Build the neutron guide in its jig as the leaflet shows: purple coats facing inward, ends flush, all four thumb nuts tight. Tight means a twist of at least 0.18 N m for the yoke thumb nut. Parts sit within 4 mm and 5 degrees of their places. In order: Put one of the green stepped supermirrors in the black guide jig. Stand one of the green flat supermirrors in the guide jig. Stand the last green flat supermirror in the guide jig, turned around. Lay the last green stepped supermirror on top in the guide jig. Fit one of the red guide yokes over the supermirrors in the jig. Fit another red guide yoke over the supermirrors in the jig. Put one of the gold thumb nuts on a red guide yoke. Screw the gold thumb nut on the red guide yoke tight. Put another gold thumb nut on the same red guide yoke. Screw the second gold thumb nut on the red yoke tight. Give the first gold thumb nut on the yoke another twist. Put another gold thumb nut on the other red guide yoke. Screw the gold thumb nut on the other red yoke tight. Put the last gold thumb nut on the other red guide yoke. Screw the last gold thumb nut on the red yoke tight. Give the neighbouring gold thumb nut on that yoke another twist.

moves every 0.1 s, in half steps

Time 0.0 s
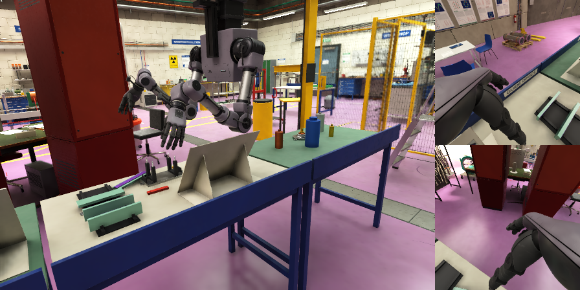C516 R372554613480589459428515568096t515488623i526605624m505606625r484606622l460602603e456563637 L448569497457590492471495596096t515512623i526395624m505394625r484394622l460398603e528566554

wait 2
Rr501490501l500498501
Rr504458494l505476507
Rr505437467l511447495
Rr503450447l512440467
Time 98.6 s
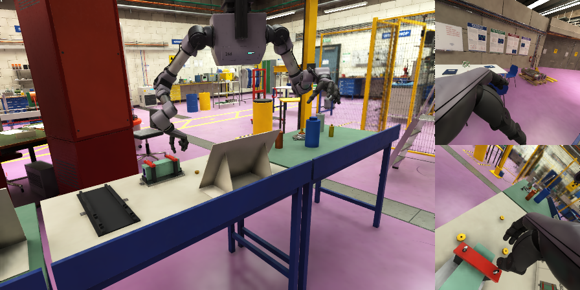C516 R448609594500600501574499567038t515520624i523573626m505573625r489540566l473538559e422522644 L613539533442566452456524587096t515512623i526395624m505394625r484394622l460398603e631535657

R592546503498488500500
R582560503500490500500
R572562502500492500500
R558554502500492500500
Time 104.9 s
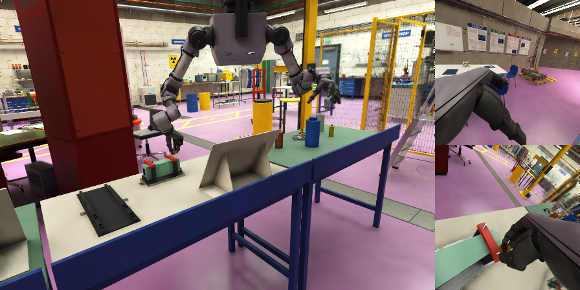C516 R440609586500600500539500592017t515530624i522563626m505561625r488543556l472540551e433533636 L613539533442566452456524587096t515512623i526395624m505394625r484394622l460398603e631535657

R500514500
R500508500
hold
Rt506534485i498477491m500486493
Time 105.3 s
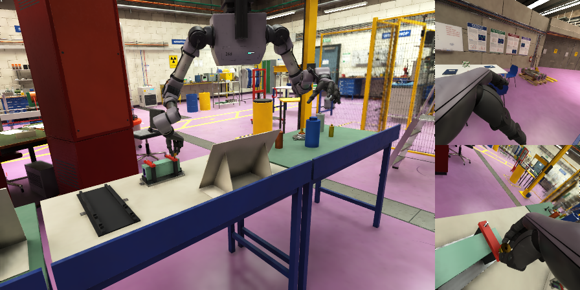C516 R440611586500600500539500592017t515530624i522563626m505561625r488543556l472540551e434534636 L613539533442566452456524587096t515512623i526395624m505394625r484394622l460398603e631535657

hold
hold
R500504500
R500510500
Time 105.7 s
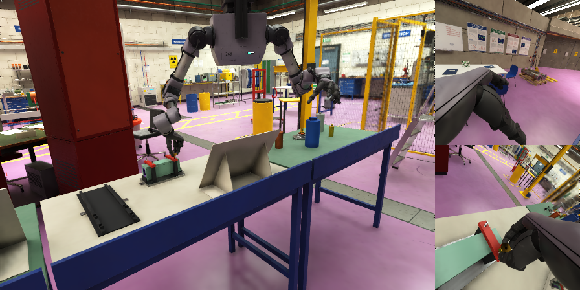C516 R440611586500600500539500592017t516530624i522563626m505561625r488543556l472540551e435534636 L613539533442566452456524587096t515512623i526395624m505394625r484394622l460398603e631535657

R500514500
R500512500
R500508500
hold
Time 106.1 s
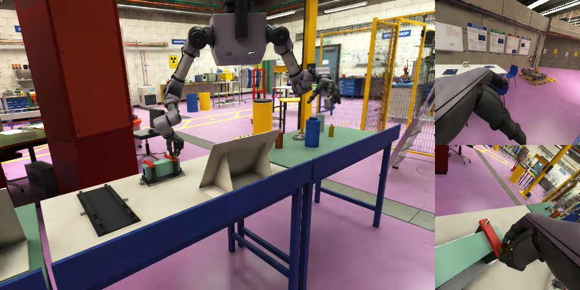C516 R440614586500600500539500592017t516530624i522563626m505561625r488543556l472540551e436536635 L613539533442566452456524587096t515512623i526395624m505394625r484394622l460398603e631535657

hold
R498500500498524500500
R498500500498550500500
R498500500498580500500
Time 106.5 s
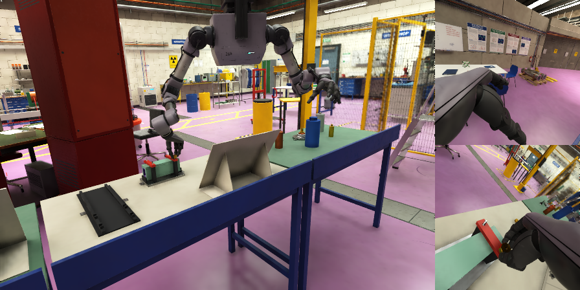C516 R440614586500600500553501585017t515530624i522563626m505561625r488543556l472540551e432533636 L613539533442566452456524587096t515512623i526395624m505394625r484394622l460398603e631535657

R500500500500600500500
R500500500500612498500
R500500500498614498500
R500500500498612498500
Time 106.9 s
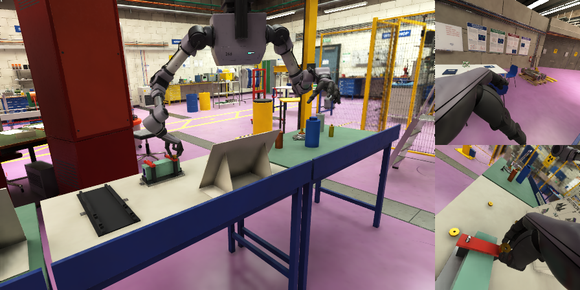C516 R440614586499600500596501528017t515530624i522563626m505561624r488543556l472540551e416518640 L613539533442566452456524587096t515512623i526395624m505394625r484394622l460398603e631535657

R500500500498614498500
R500500500498614500500
R500500502498612500500
R500500502498598500500
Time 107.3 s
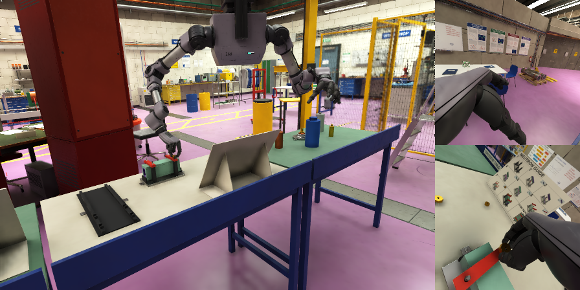C516 R440614586499600501587501451017t516530624i522563626m505561624r488543556l472540551e410505649 L613539533442566452456524587096t515512623i526395624m505394625r484394622l460398603e631535657

R500500502498586500500
R500500500498578500500
R500500500498570500500t504534485i498476489m500487494
R500500500498568502500
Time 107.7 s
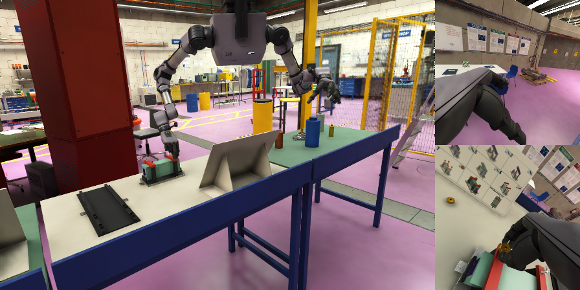C516 R440614586500600501548500412017t515530624i522563626m505561625r488543556l472540551e421509664 L613539533442566452456524587096t515512623i526395624m505394625r484394622l460398603e631535657

R500500500498566502500
R500500500498564502500
R502500500498564502500
R502500500498562500500
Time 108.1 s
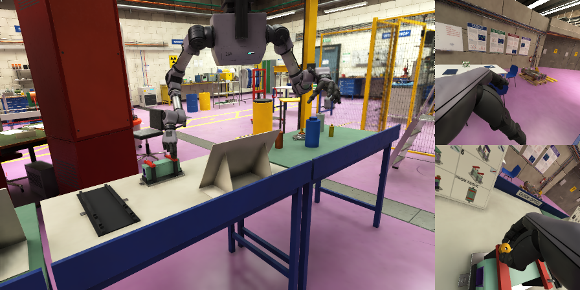C516 R440614586500600500504500400017t514530624i522563625m505561625r488543556l472540551e436515673 L613539533442566452456524587096t515512623i526395624m505394625r484394622l460398603e631535657

R502500500498564500500
R500500498500582500500
R500500498500598500500t508534485i498477490
R500500498500610500500
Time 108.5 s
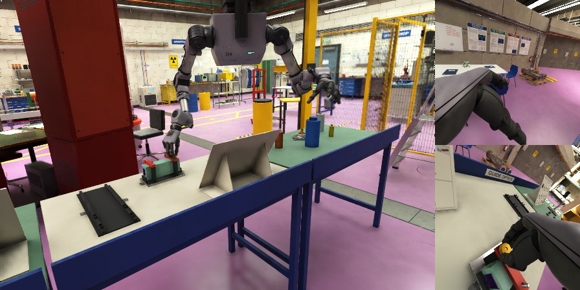C516 R440614586500600500450500413017t513530624i522562625m505561625r488543556l472540551e449522676 L613539533442566452456524587096t515512623i526395624m505394625r484394622l460398603e631535657

R500500498500612500500
R500500498500612500500
R500500498500612502500
R500500498502614500500
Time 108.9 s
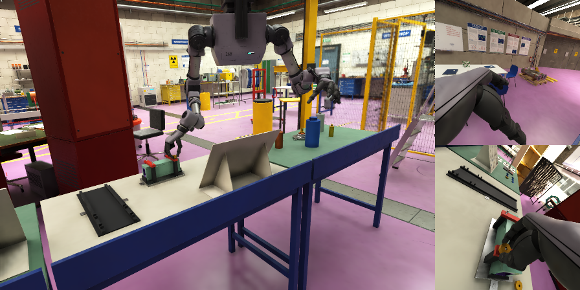C516 R440614586500600499404500474017t514529624i522562625m505561625r488543556l472540551e465533668 L613539533442566452456524587096t515512623i526395624m505394625r484394622l460398603e631535657

R500500498502614500500
R500500498502614500500
R500498498502610500500
R500498498502598498500
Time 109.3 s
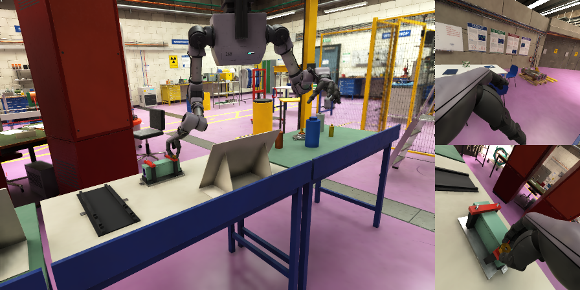C516 R440614586499600499414500550017t514530624i522562625m505561625r488543556l472540551e468542652 L613539533442566452456524587096t515512623i526395624m505394625r484394622l460398603e631535657

R500498496502580498500t506528490i498481493m500490496
R500498496502552498500t502511497i499493498m500496499
R500498496502528498500t499500500i500501500m500501500
R500500498500508498500t500499500
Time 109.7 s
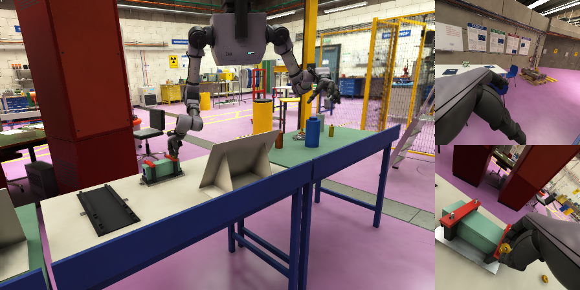C516 R440614586499600500440500580020t514528624i522564626m505562625r488543556l472540551e463544644 L613539533442566452456524587096t515512623i526395624m505394625r484394622l460398603e631535657

R500500498500492498500
R500500498500468498500t501499499i500500499m500500499
R500500498500446500500t501498500i500502500m500502500
R500500498500422500500t501495500i501506500m500506500r500499502l500499502
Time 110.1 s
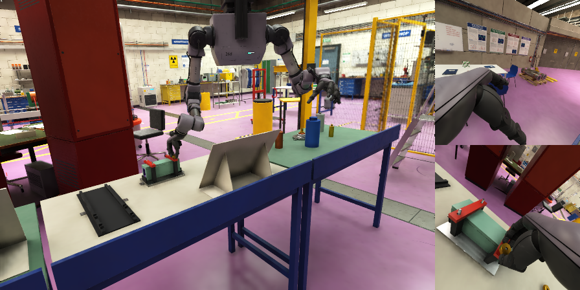C516 R440614586500600500426500567023t514527624i522566625m505564625r488543556l472540551e466543647 L613539533442566452456524587096t515512623i526395624m505394625r484394622l460398603e631535657

R502500498500404500500i501507500m500508500r500499505l500499504
R502500500500394500500i500504500m500507500r500499505l501498505
R502500504500392500500m500503500r500499505l500499505
R500500502498390500500m500499500r500499505l500499504
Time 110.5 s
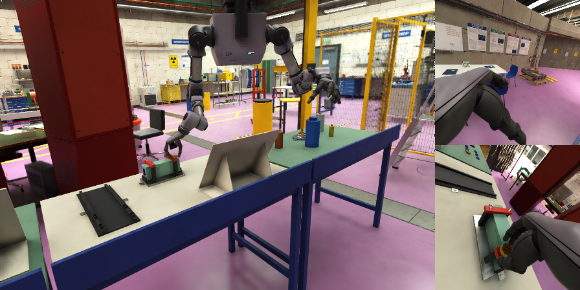C516 R440614586500600501400500502034t515523624i523571625m505572625r488542561l473538556e468537662 L613539533442566452456524587096t515512623i526395624m505394625r484394622l460398603e631535657

R500500502498392500500r500499504l500500503
R500500502498392500500m500499500r500499503
R500500502498390500500
R500500502498390498500
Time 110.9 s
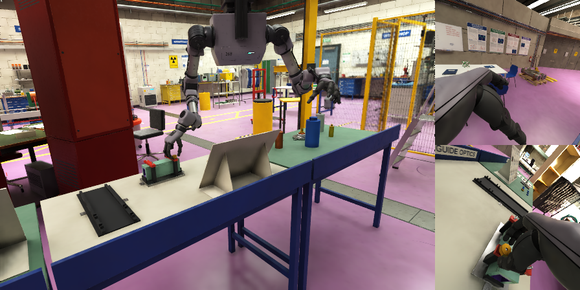C516 R440614586499600500427499432034t515522624i523571625m505571625r489540566l473538559e457527674 L613539533442566452456524587096t515512623i526395624m505394625r484394622l460398603e631535657

R500500502500392498500
R500498502498410498500
R500500502498426498500
R498500502500438498500
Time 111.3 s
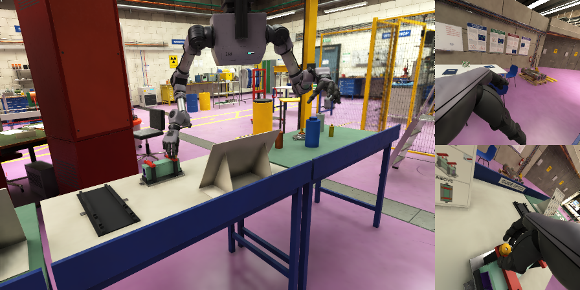C516 R440614586499600500484499401034t515522624i523571625m505571625r489540566l473538559e441517675 L613539533442566452456524587096t515512623i526395624m505394625r484394622l460398603e631535657

R498500500500442498500
R498500500500442498500
R498500500500438500500
R500500500502436500500
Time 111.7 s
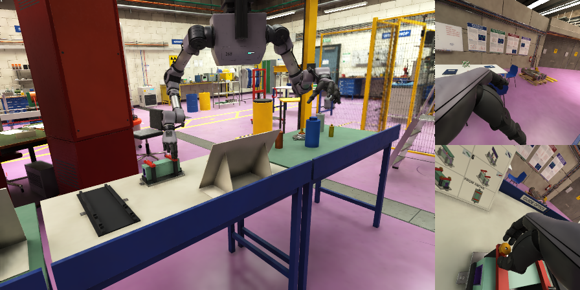C516 R440614586500600499525499403034t515522624i523571625m505571625r489540566l473538559e430513671 L613539533442566452456524587096t515512623i526395624m505394625r484394622l460398603e631535657

R500500500502434500500
R500498500502430500500
R500498500502428500500
R500498500502418500500
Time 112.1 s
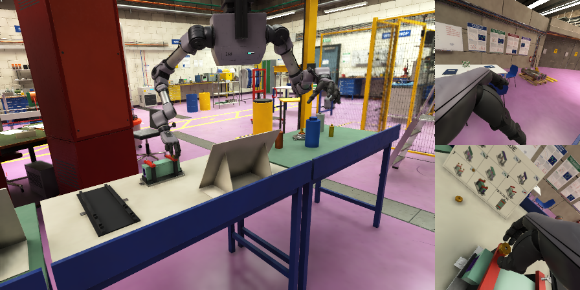C516 R440614586499600499567500426034t515522624i523571625m505571625r489540566l473538559e415506658 L613539533442566452456524587096t515512623i526395624m505394625r484394622l460398603e631535657

R500500500502406498500
R500498498502398498500
R500498500502392498500
R500498502504388500500
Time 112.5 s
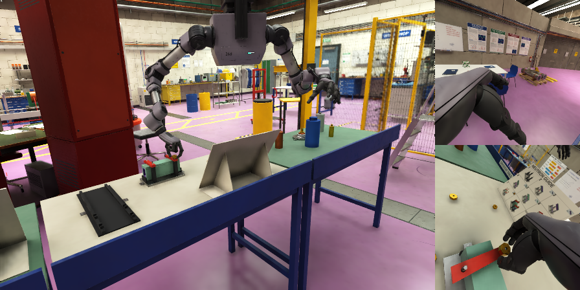C516 R440614586500600498599500487034t515522624i523571625m505571625r489540566l473538559e411509645 L613539533442566452456524587096t515512623i526395624m505394625r484394622l460398603e631535657

R498500500504390500500
R498502500504392502500
R498502500502390502500
R498500500502400502500
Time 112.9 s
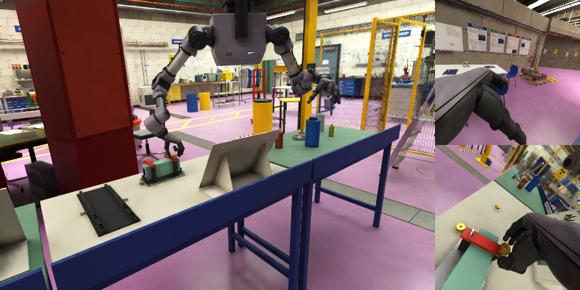C516 R440614586501600498580500561034t515522624i523571625m505571625r489540566l473538559e422524638 L613539533442566452456524587096t515512623i526395624m505394625r484394622l460398603e631535657

R498500500504416504500i500499500
R498500500504438504500t500503500i500496500m500496500
R500500502502458504500t500504500i499495500m500495500
R498500502502472504500t500504500i499495500m500495500
